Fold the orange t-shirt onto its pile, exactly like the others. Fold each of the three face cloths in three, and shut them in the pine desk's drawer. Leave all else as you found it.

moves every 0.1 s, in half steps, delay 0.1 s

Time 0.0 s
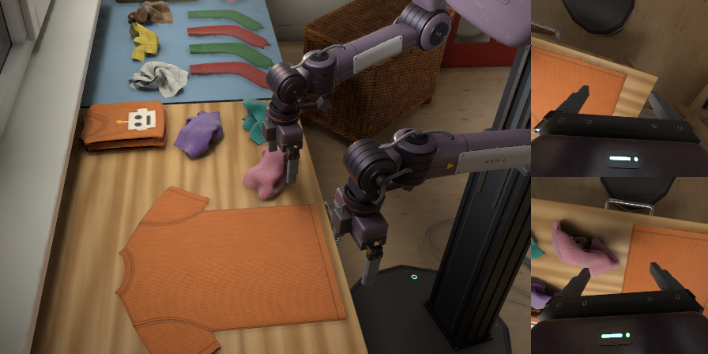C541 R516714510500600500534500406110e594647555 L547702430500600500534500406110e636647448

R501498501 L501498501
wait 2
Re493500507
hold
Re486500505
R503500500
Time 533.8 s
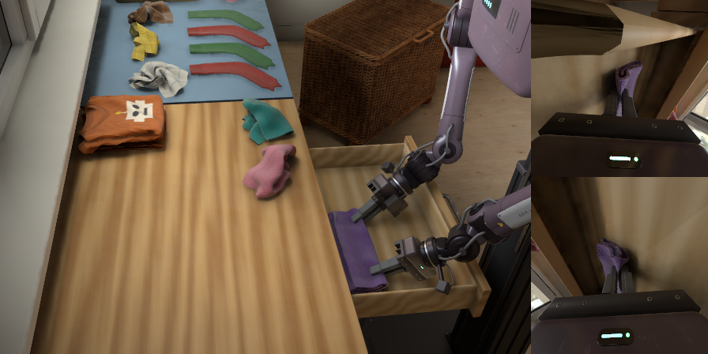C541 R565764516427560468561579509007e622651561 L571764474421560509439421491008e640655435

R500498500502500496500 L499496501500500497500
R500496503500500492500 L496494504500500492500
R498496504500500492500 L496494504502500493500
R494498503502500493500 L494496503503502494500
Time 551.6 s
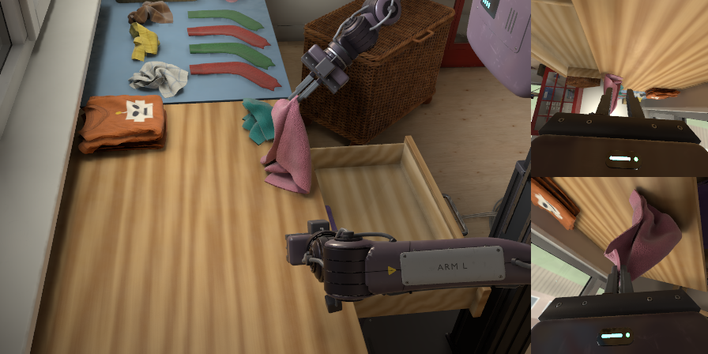C541 R521687537435564459575550457003e595586607 L527703441488559580401499485025e606641378

R497442465506480480500 L503494465511500500500e489476474
R496440457506480480500 L503494465511500500500
R496438455506480480500 L504496466511500503500
R497442453508480479500 L504496469511500503500
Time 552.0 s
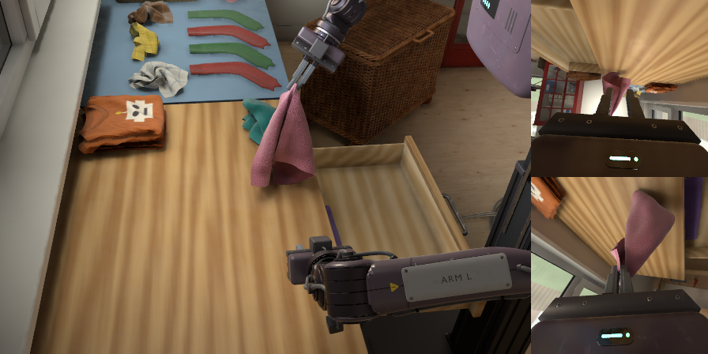C541 R520676529449573455586541469003e592576606 L527702434488553584401500485025e605638374

R499448455509482480500 L505494473510500502500
R499454458508484482500e507630499 L504496477510500502500e482486492
R500460462505484482500e488660478 L503498480510502502497e479484492
R501466458505482482500e459650459 L501496483510500502500e479488495
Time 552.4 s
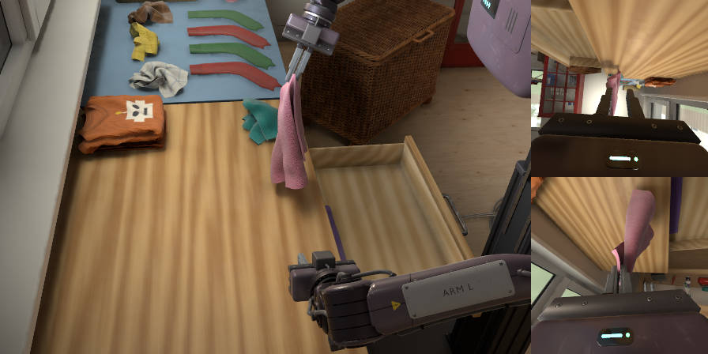C541 R519665520466581453594530483003e593589607 L528702429487546588401499486025e604636372

R501474455506482483500e435608448 L502498484511500500500e480490499
R502476452506484486500e424560451 L503498486510500502500e479490501
R503478451505488487500e428530458 L503496492510500502500e482492501
R504480455505490490500e433514461 L504498496507500502500e486494500
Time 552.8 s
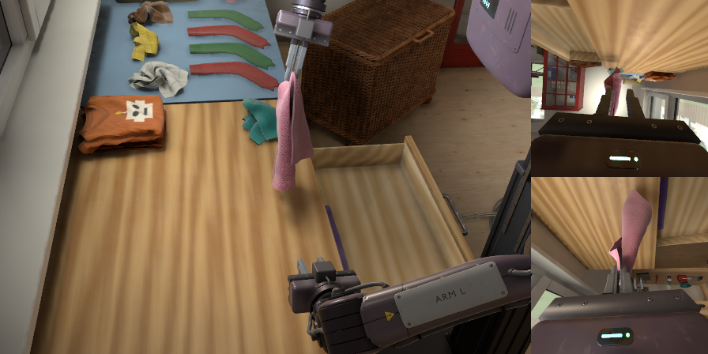C541 R518659510481586453598519495003e582611598 L528701426487539591401500486025e600633372

R504482458503490492500e438506463 L504498496e489494500
R504482458502490490500e440500463 Le490494498
R504484458502490490500e442494461 L503498500503500500500
R503486459503492492500e445484464 L503498500
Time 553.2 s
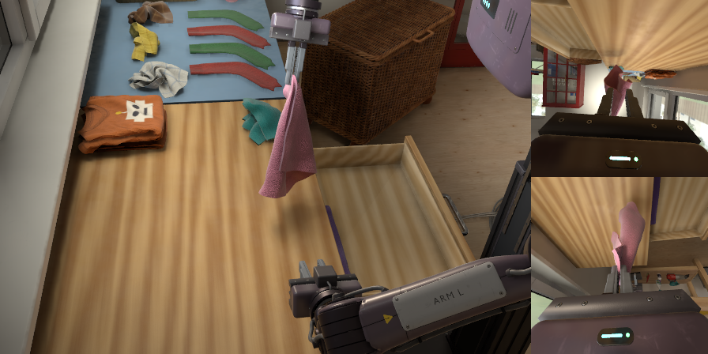C541 R519655500490588454599512502003e569612590 L528701425486536592401499486022e599632371

R501488458503492492500e447474467 L501498499
R504488458503490492500e449470466
R506490459503490492500e452474463 L504498499503500500500
R507492461502492490500e456476462
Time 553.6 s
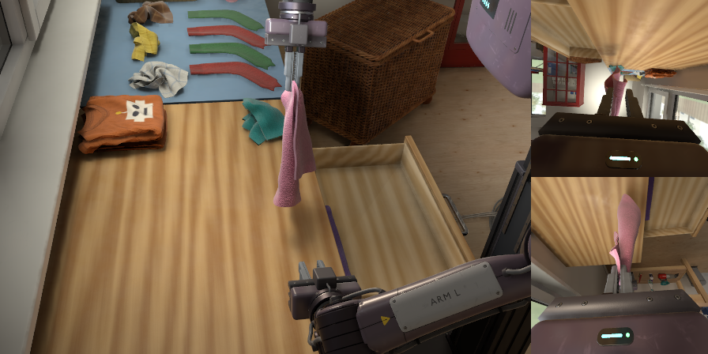C541 R519653490500590457599505510003e555606581 L528701424486535593401500486022e597632371

R506494459502492490500e459478459
R505496470502492493500e469484466
R505498487
R503498500500500500500
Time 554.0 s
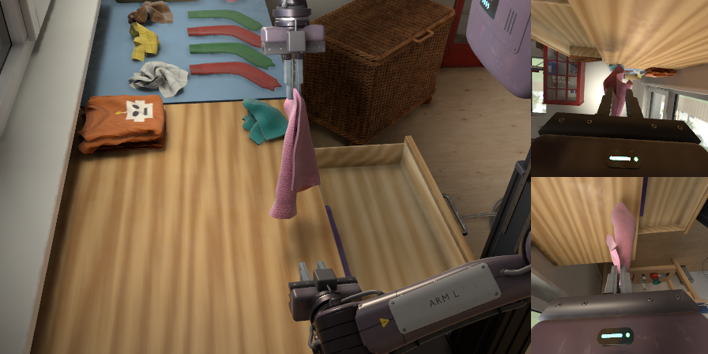C541 R519652483507591458599500515003e549602576 L528701424486534593401500486022e597632371

hold
hold
hold
L503498503
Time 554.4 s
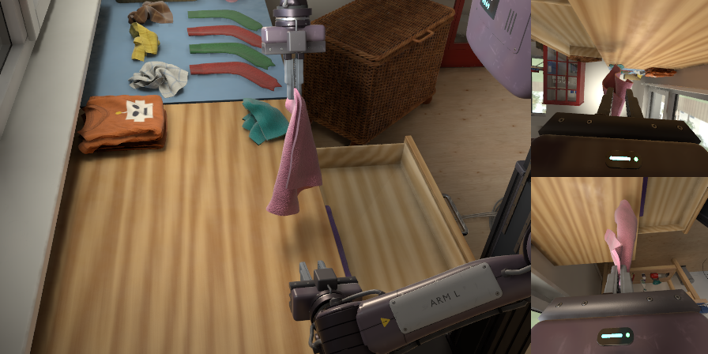C541 R519652484506591458599500514003e549602576 L528701424486534593401500486022e597632371

R503500503 L504496504
hold
hold
L503498503
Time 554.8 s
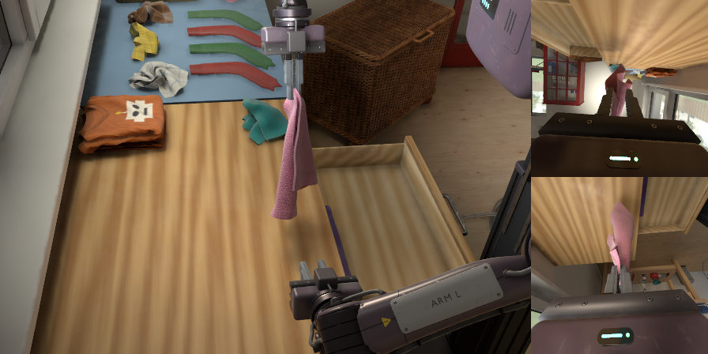C541 R519652484506591458599500514003e549602576 L528701424487534593401500486022e598632371

hold
hold
hold
hold
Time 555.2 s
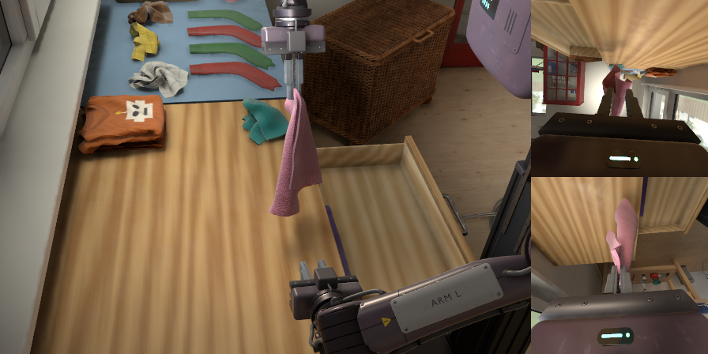C541 R519652484506591458599500514003e549602576 L528701424486534593401500486022e598632371

hold
hold
hold
hold
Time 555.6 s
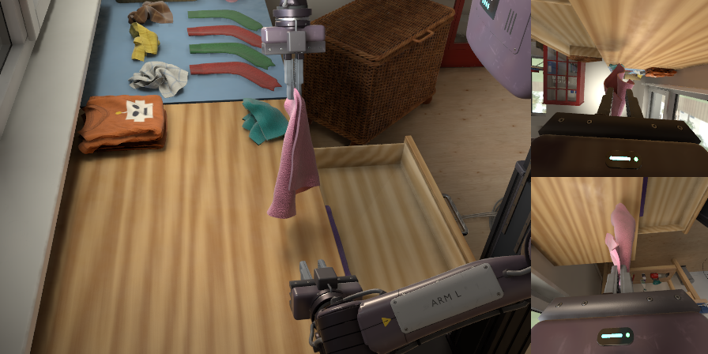C541 R519652484506591458599500514003e549602576 L528701424486534593401500486022e598632371

hold
hold
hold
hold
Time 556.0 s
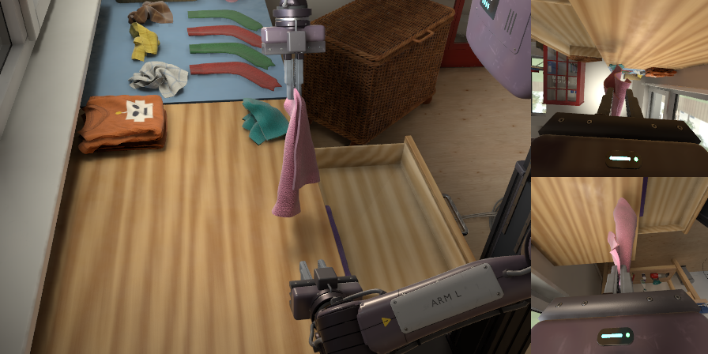C541 R519652484506591458599500514003e549602576 L528701424486534593401500486022e598632371

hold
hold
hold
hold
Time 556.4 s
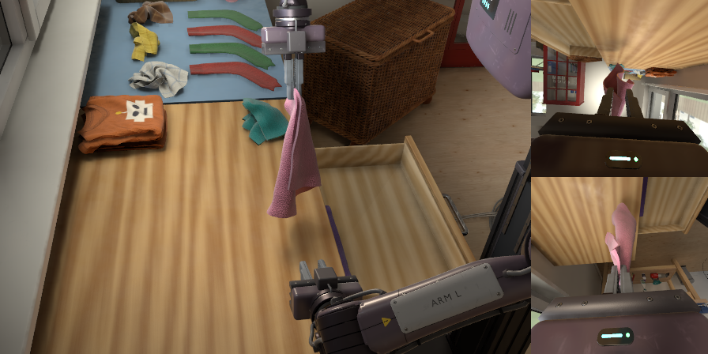C541 R519652484506591458599500514003e549602576 L528701424486534593401500486022e598632371

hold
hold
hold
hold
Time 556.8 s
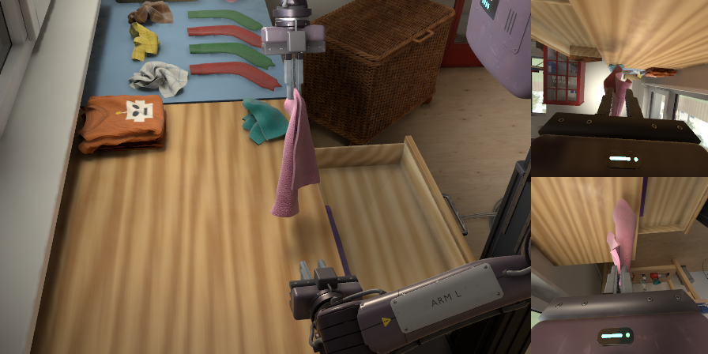C541 R519652484506591458599500514003e549602576 L528701424486534593401500486022e598632371

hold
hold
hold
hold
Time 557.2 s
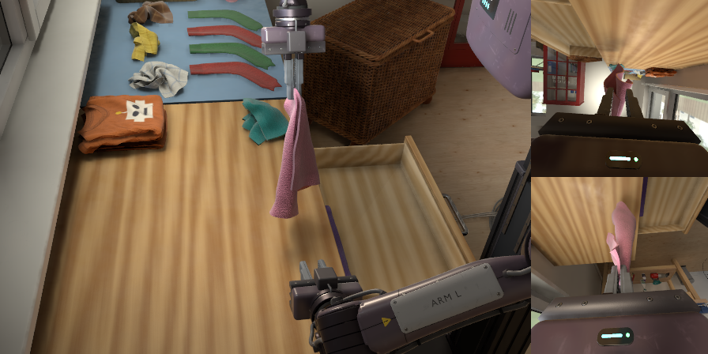C541 R519652484506591458599500514003e549602576 L528701424486534593401500486022e598632371

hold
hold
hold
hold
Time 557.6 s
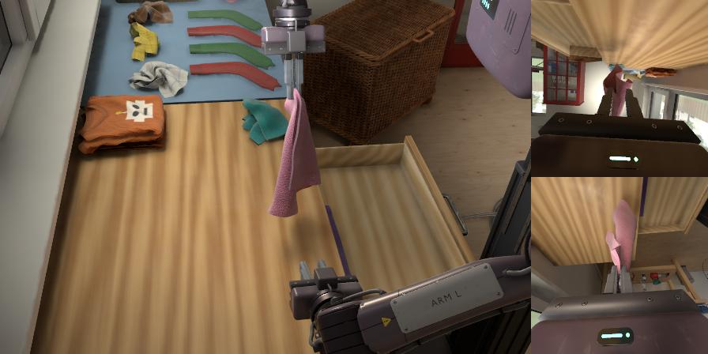C541 R519652484506591458599500514003e549602576 L528701424486534593401500486022e598632371

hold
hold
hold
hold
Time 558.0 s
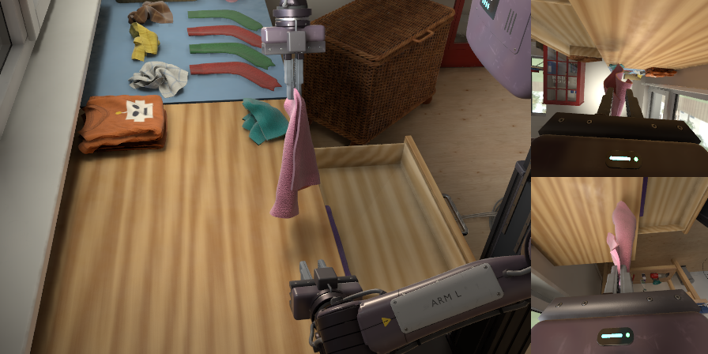C541 R519652484506591458599500514003e549602576 L528701424486534593401500486022e598632371

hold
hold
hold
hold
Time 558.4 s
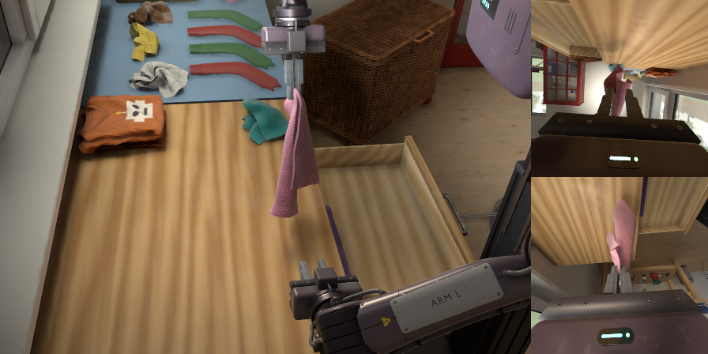C541 R519652484506591458599500514003e549602576 L528701424486534593401500486022e598632371

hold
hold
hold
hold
L488480519503510500500e459478506
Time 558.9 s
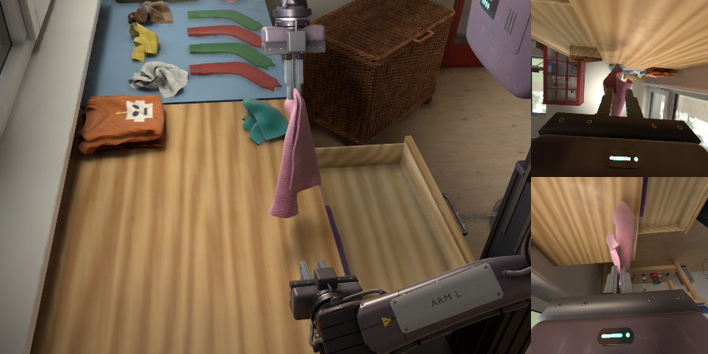C541 R519652484506591458599500514003e549602576 L528701424486534593401500486022e598632371

L473462539503518500500e428466510
L465458544501522499500e414458523
L472464546503522497500e414460531
L476464545501520499500e422462537
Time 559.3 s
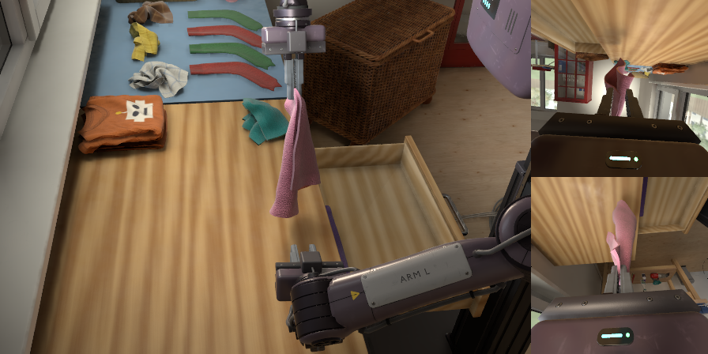C541 R519653484506591458599500514003e549602576 L522695432499532595400501499022e582624375

L484468545501520499497e424464544
L490474545501520499497e432468550
L494478544501518499500e443474551
L496480545501514499500
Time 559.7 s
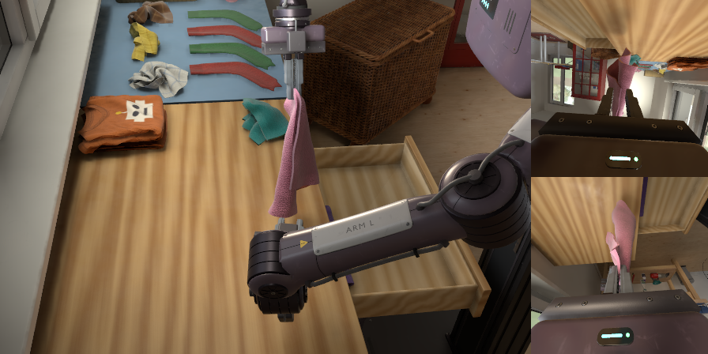C541 R519652484506591458599500514003e549602576 L518689440512531594401502512022e572619381

L499482545501512499500
L501484545501512499500
L503486544500512500500
L504488545500512500500
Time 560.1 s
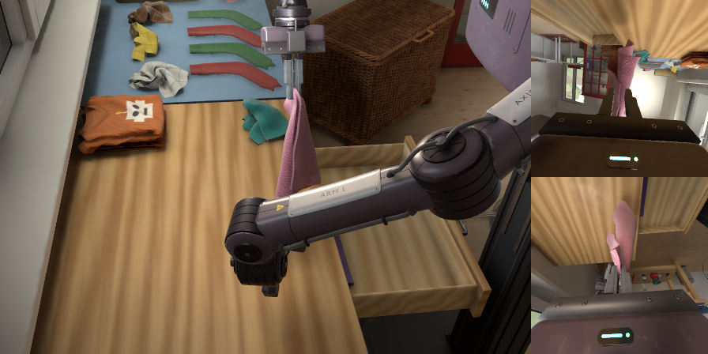C541 R519652484506591458599500514003e549602576 L517686450522530593403503523019e564615389

L507492543501510499500
L506494527
hold
hold
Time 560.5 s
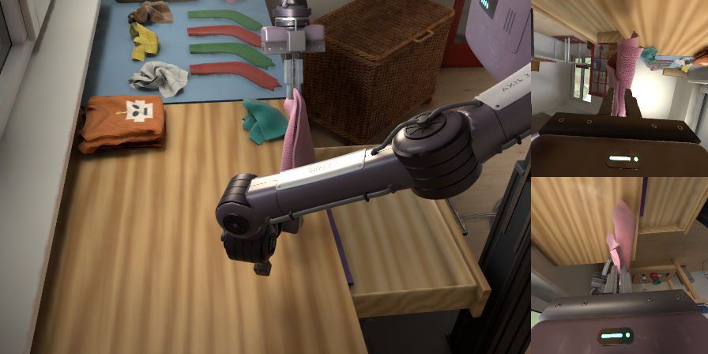C541 R519652484506591458599500514003e549602576 L517684458529529591404504529019e561614395

hold
hold
hold
L507498502
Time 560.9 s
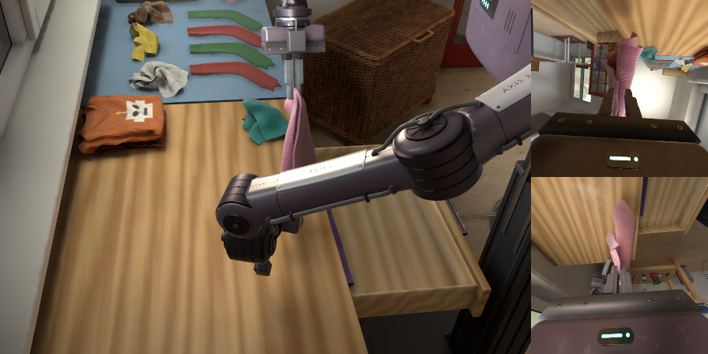C541 R519652484506591458599500514003e549602576 L517684458529529591404503529019e561614395

hold
hold
hold
hold
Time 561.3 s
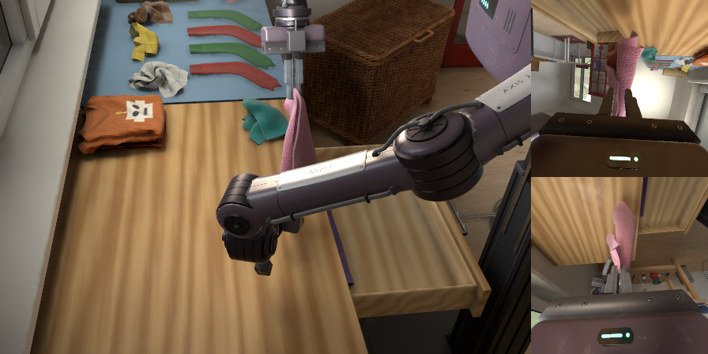C541 R519652484506591458599500514003e549602576 L517684458529529591404503529019e561614395

hold
hold
hold
hold
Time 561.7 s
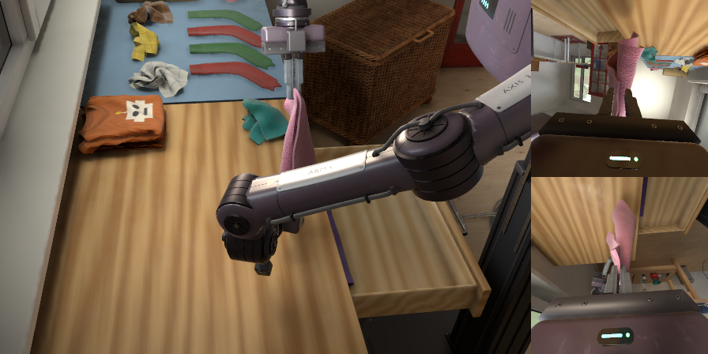C541 R519652484506591458599500514003e549602576 L517684458529529591404504529019e561614395

hold
hold
L511500509
L515502516
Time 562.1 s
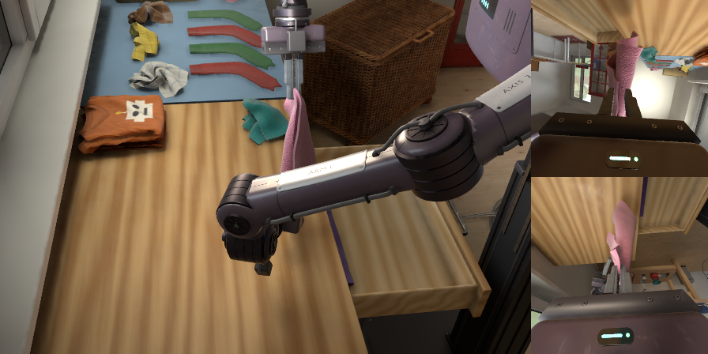C541 R519652484506591458599500514003e549602576 L517684458529529591404503529019e561614395

L516502517500502500500
L516500517
L515502519
L515504519
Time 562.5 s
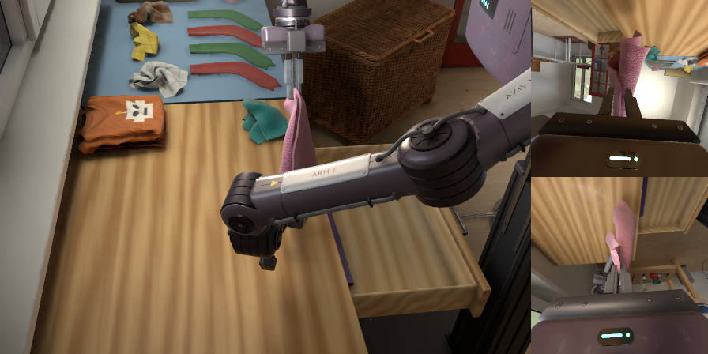C541 R519652484506591458599500514003e549602576 L520686462530529591405504530019e563617394

L512502519
L514502517
L512504519
L509504516
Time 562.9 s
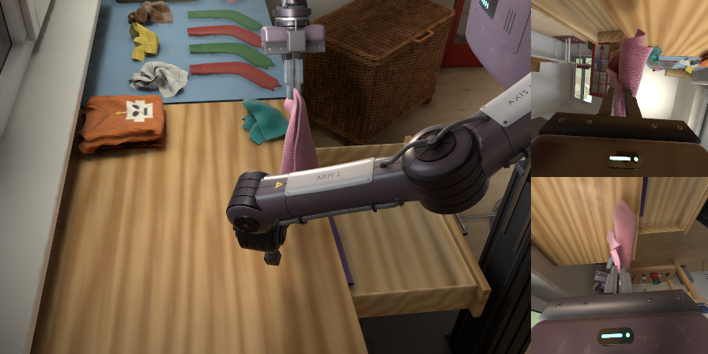C541 R519652484506591458599500514003e549602576 L522687466530529591405504530019e564619394

L508500509
L507498504
hold
hold
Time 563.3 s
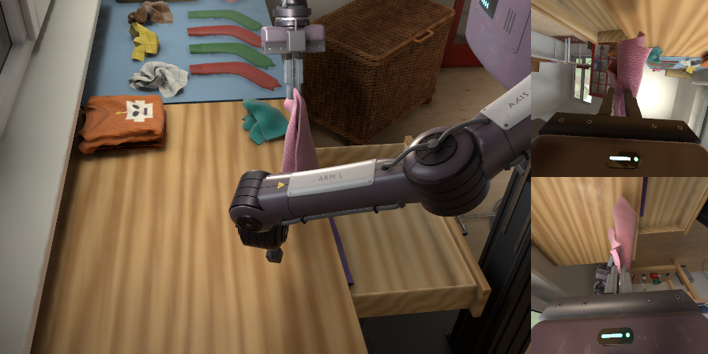C541 R519652484506591458599500514003e549602576 L522687468530529591405504530019e565620394

hold
hold
hold
L506498500500500500497
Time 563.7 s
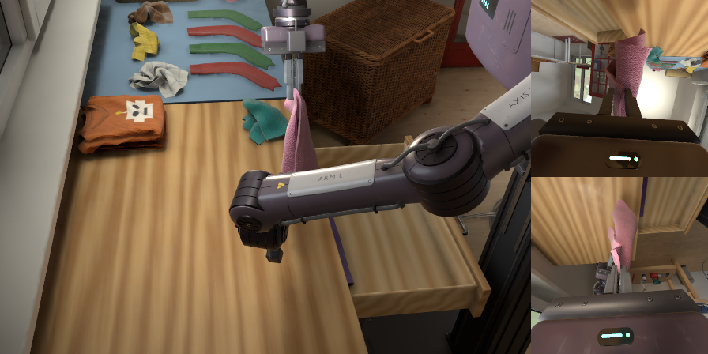C541 R519652484506591458599500514003e549602576 L522687468530529591405504530019e565620394

L506498503
L507500507500500500490
L507500507501500501492
L506498503
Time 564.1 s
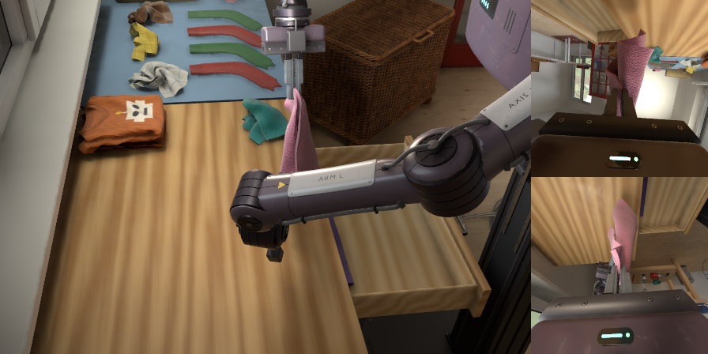C541 R519652484506591458599500514003e549602576 L523688469530529591405504530005e565620394

L504496499500500500495
L504498499
hold
hold
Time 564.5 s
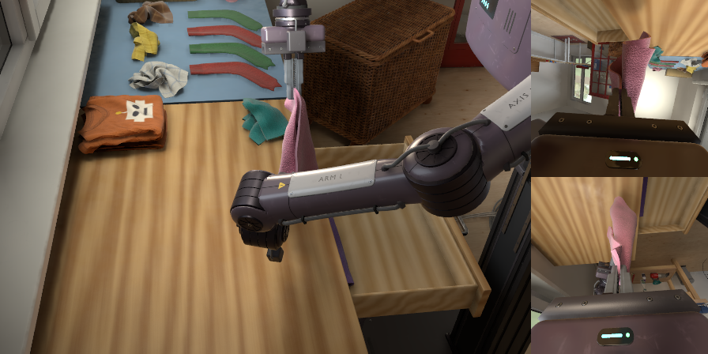C541 R519652484506591458599500514003e549602576 L523688469530529591405503530003e565620394

hold
hold
hold
hold
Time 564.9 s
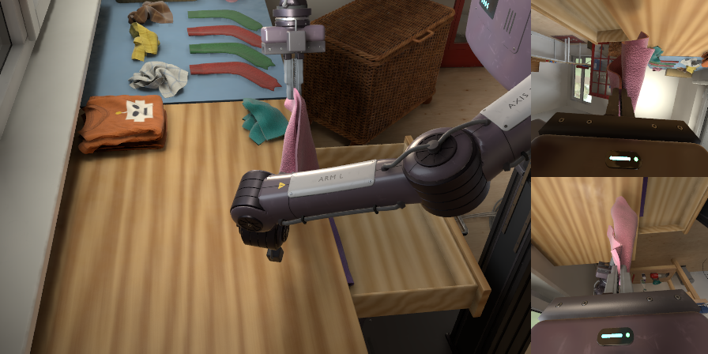C541 R519652484506591458599500514003e549602576 L523688469530529591405503530003e565620394

hold
hold
hold
hold
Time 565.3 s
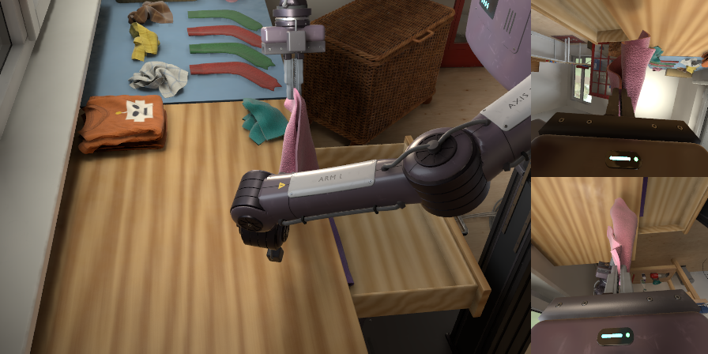C541 R519652484506591458599500514003e549602576 L523688469530529591405503530003e565620394

hold
hold
hold
hold
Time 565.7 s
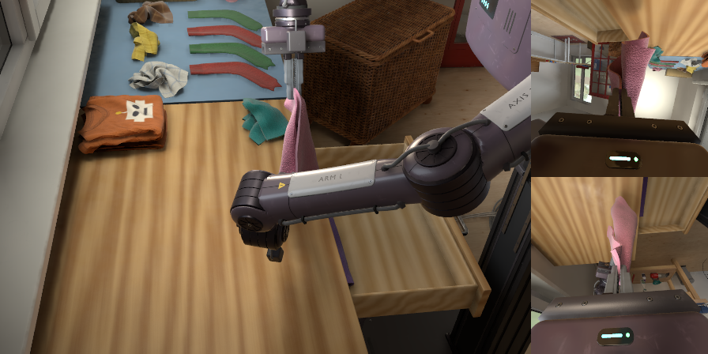C541 R519652484506591458599500514003e549602576 L523688469530529591405503530003e565620394

hold
hold
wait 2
R507498504503500500500 L513494499493498501500
R512496513507500502500e496482501 L519490496483494502500
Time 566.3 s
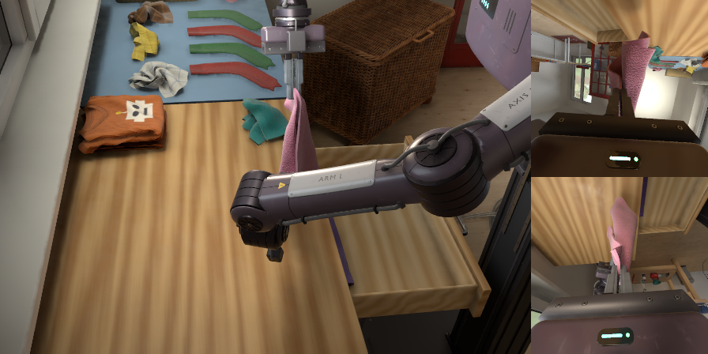C541 R519652484506591458599500514003e549602576 L523688469530529591405503530003e565620394

R517496515510500502500e496476504 L519486491480492502500
R518496513510500502500e497478506 L520486489480494502500
R515498516508500500500e497480503 L519488491480494502500
R514500517508498500500e498480504 L517486492481494504500e528504471
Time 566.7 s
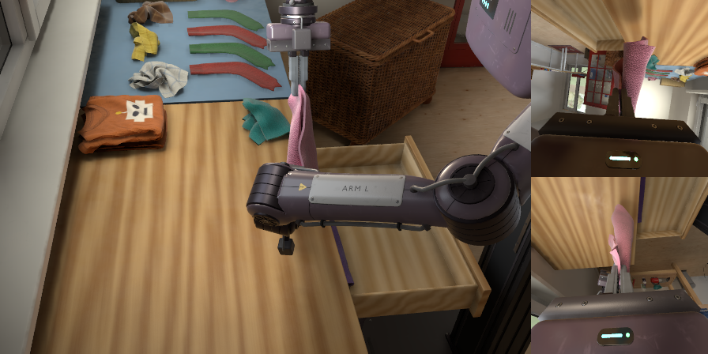C541 R522652487505593464599500514003e549598577 L526686467525542587403506525003e574623383

R515502519510498502500e497478503 L519486494479492504500
R518500519510500502500e498478504 L520486492477492502500
R519500520510500502500e500476506 L520484492477492502500
R519506520511500503500e497482500 L523486492476492503500
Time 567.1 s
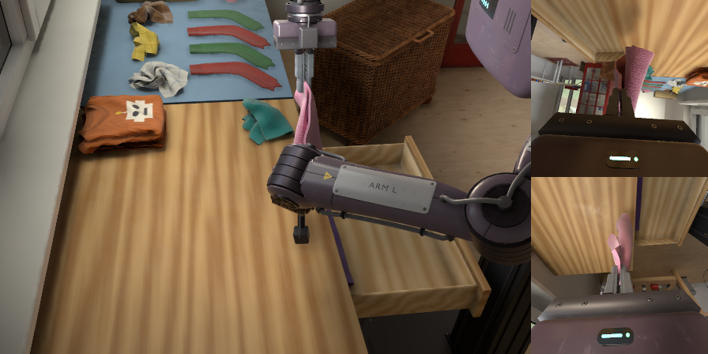C541 R525652492504596471599500514003e550592579 L530683465519558580402507518003e582623374

R519508520511500503500e499482501 L523486492476492503500
R521508519511500500500e499482501 L523488492474492502500
R518510519511500500500e496486496 L521488494473492503500
R519514518511498503500e495488494 L521488496474492505500
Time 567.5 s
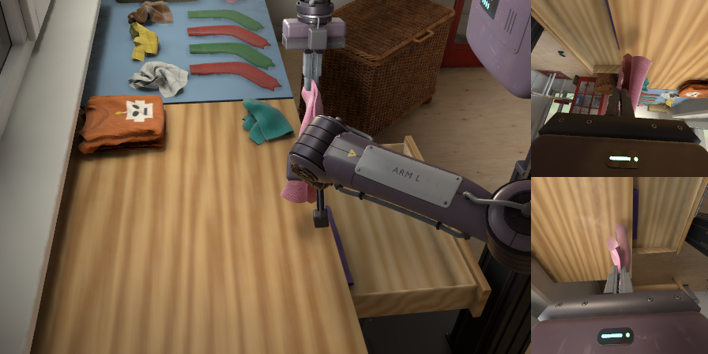C541 R529654495502597478599501514003e550589580 L534680464513570570401507511003e584621371

R519516518511500503500e495484494 L521488494476492503500
R519516518510500502500e492480494 L521490494474492502500
R519518515510500502500e492476494 L521490496474492502500
R521522516511500503500e492482491 L523492498474492502500e474484508
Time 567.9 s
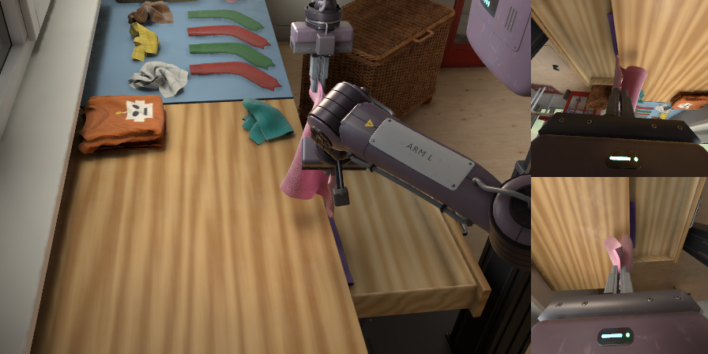C541 R533658500500599487599502514003e549584579 L539678463507584553400506503003e582618370

R519522515511500503500e492480488 L520490498473492503500e467466509
R521526513510500502500e491482487 L523492498474492502500e463466513
R519526512510500502500e489482483 L521494499476492503500e461466517
R518524513510498502500e488482481 L518494499476492503500e458466523
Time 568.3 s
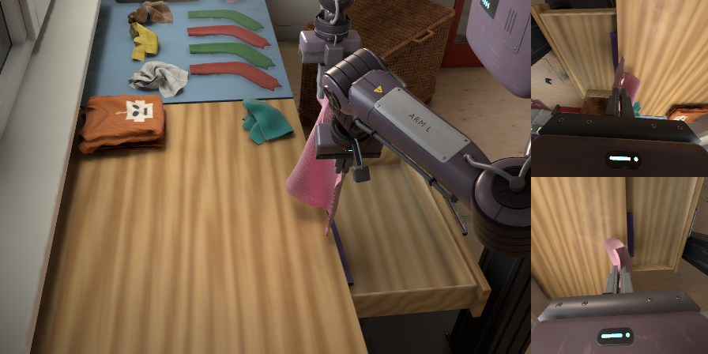C541 R536663503498600494599502514003e547581578 L543676462502592538400504497003e577613372

R518524510510498502500e486482480 L518494499479492504500e460464524
R518524510510500502500e487484477 L518494499480494502500e461466528
R517522509508500503500e487482477 L517494501480494502500e458462534
R517522509507500502500e487482474 L516496502480492502500e458460537
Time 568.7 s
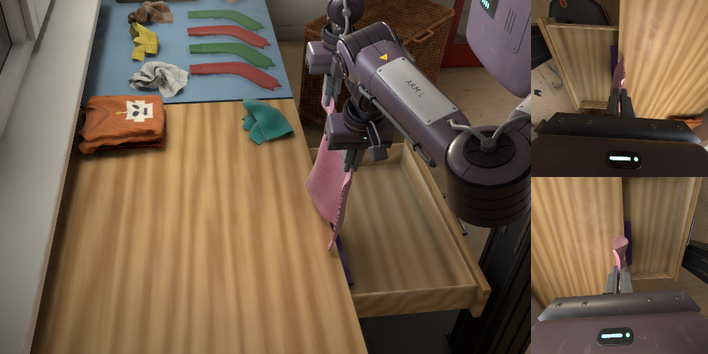C541 R539669505497600501599503515003e545577573 L546675462498597523400501491003e568605377

R517522506507500502500e484488471 L516496502480494502500e459460541
R515520505507500502500e485496473 L514496500481494504500e463462543
R510512502e491498481 L510498499489496502500e478476529
R503502500503500500500e496500496
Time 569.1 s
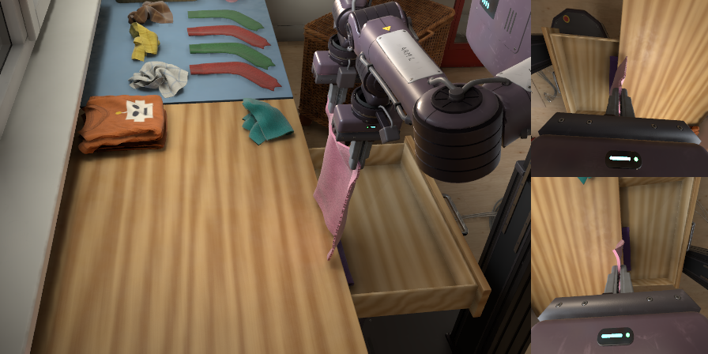C541 R543675507496600507599503514003e542574567 L549675462495600507401496486003e559596387

Re497502494 L503498500
hold
hold
R503500500
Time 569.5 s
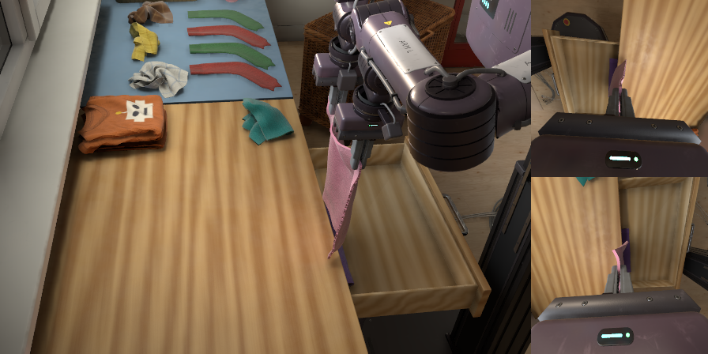C541 R543675507496600508599503514003e541574567 L549675462495600506401496486003e559596387

hold
L501500499
L501500499
hold
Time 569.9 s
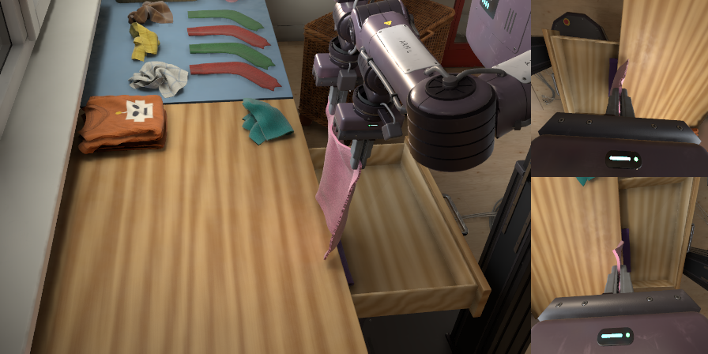C541 R543675507496600508599503514003e541574567 L549675462495600506401496486003e559596387

hold
hold
hold
hold
